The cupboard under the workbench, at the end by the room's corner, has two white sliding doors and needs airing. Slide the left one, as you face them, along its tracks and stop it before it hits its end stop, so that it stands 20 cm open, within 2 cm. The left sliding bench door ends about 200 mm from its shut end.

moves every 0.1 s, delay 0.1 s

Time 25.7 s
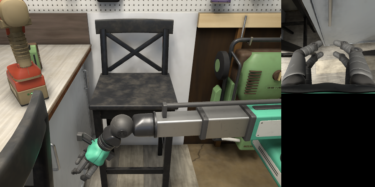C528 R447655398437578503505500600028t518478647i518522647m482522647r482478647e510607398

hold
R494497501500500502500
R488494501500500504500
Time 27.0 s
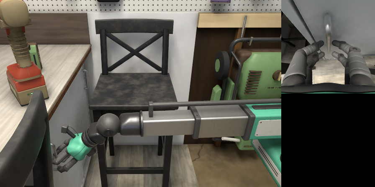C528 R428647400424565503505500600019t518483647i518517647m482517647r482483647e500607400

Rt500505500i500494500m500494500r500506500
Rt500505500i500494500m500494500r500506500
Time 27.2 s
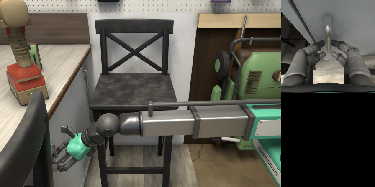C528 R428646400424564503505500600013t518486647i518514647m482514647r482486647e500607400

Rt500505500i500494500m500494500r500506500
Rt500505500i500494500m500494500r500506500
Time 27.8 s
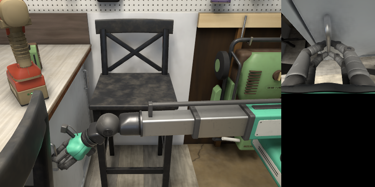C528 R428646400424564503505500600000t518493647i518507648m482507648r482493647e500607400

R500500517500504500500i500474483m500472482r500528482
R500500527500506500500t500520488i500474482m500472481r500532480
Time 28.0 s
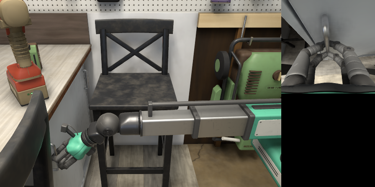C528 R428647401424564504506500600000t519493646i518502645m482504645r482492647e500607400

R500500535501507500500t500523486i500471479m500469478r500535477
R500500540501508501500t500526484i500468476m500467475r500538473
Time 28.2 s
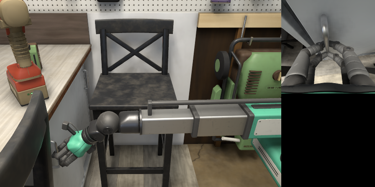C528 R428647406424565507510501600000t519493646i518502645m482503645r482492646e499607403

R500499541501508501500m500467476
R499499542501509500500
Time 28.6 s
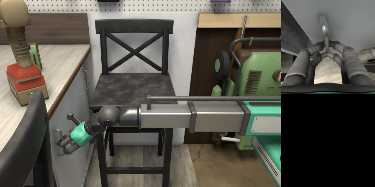C528 R428647422425565516521500598000t519493646i518502645m482502644r482493646e498607412

R499499542501509501500
R499499540501508501500
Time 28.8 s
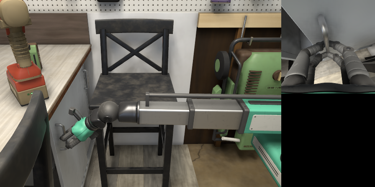C528 R428647430427565520527501596000t519493646i518502645m482503644r482493646e498607417

R499499537501508501500
R499499533501507501500
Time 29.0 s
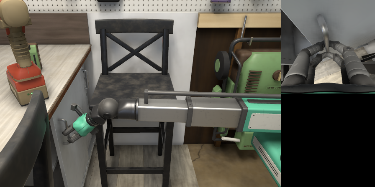C528 R428647438428565524532501595000t519493646i518502645m482503644r482493646e497607421

R499499528501506501500
R499499523501505501500
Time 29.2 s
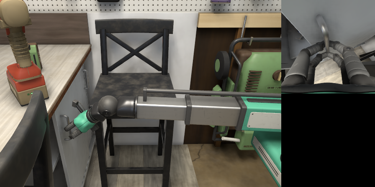C528 R427647444429565527537501593000t519493646i518502645m482503644r482493646e496607425

R499499516
R499499512501502501500
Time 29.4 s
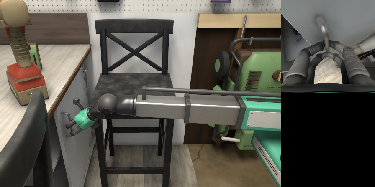C528 R427647448430565530540501592000t519493646i518502645m482503644r482493645e495607427

R499499508501502501500
hold
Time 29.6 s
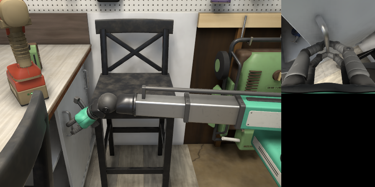C528 R427647450431565530540501591000t519493646i518502645m482503644r482493645e495607429

hold
R500501500500500500500
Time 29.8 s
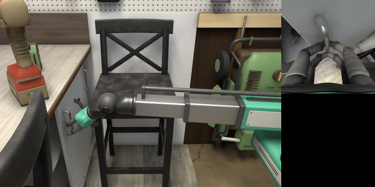C528 R427647450431565531541501591000t519493646i518502645m482503644r482493645e495607429

hold
hold
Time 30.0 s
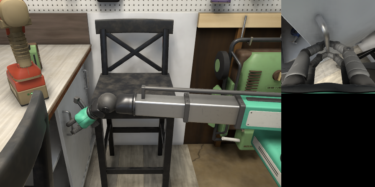C528 R427647450431566530541501591000t519493646i518503645m482503644r482494645e495607429

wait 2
R500500500500500500500
Rt499525484m500468477
Rt499524484i500469476m500469477r500535475
R500500500t500523484r500534475
Rt500514491i500483488m500482488r500522487
Rt500500499i500502499m500501499r500502498
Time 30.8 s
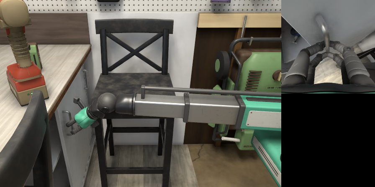C528 R427647450431566530541501591000t519493645i518503645m482503644r482494645e494607429

Rt500489501i500514502m500514502r500488501
Rt500486501i500517502m500517502r500485501
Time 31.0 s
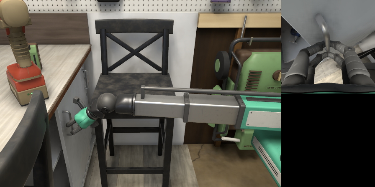C528 R427647450431566530541501591000t519492645i518505644m482505644r482493645e494607429

Rt500489501i500514502m500514502r500488501
Rt500496501i500507501m500507501r500494501
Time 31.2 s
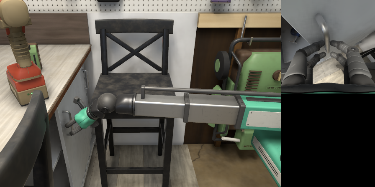C528 R427647450431566530541501591018t519482646i518516646m482516646r482483646e494607429

R501499500t500493501i500509501m500509501r500492501
R505497498501501501500t500483500i500515500m500515500r500485500
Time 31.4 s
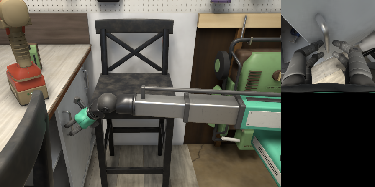C528 R427647450431566530541501591023t519480646i518520647m482520646r482480646e495607429

R510497494501501502500t499475499i500519500m500519500r500481500
R516498489t500484500i500514500m500514500r500486500
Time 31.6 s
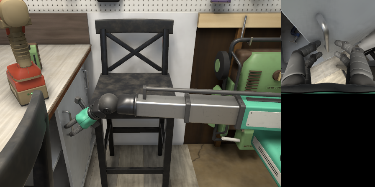C528 R429647449431565532542500591043t519470647i518528647m482529647r482472647e496607428

R522500485t500495500m500507500
R528500480t500502501i500502500r500498500
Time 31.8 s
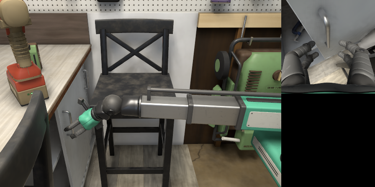C528 R434646446430564532542501591064t519458646i518538647m482538647r482462647e502607424

R531500478t500503500
R530500480t500502500
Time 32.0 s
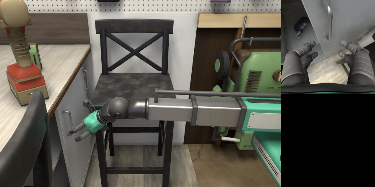C528 R440646442430564532542501591063t519460647i518539647m482538647r482461647e506607422

R525501482
R519501485t500501500
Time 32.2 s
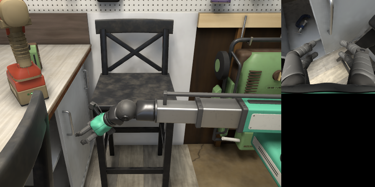C528 R446646438430564532542501591062t519461647i518539647m482538647r482461647e513607418

R513500490
R506500495
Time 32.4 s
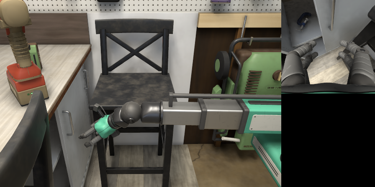C528 R450646435430564532542501591061t519461647i518539647m482538647r482461647e517607415

hold
hold
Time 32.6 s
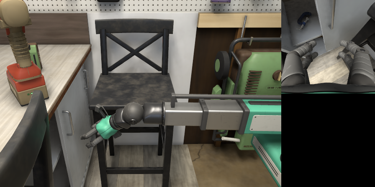C528 R451646434430564532542501591061t519462647i518539647m482538647r482461647e519607414

hold
hold
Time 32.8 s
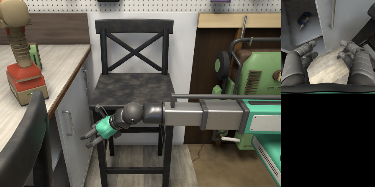C528 R451646434430564532542501591061t519462647i518539647m482538647r482461647e518607414

hold
hold
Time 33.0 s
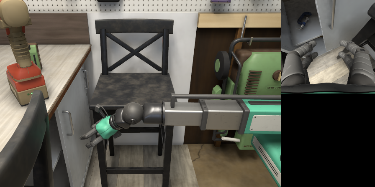C528 R451646434430564532542501591061t519462647i518539647m482538647r482461647e518607414

hold
hold
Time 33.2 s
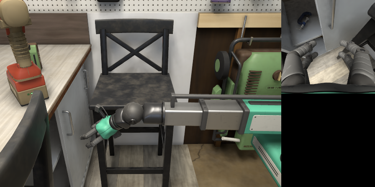C528 R451646434430564532542501591061t519462647i518539647m482538647r482461647e518607414

done
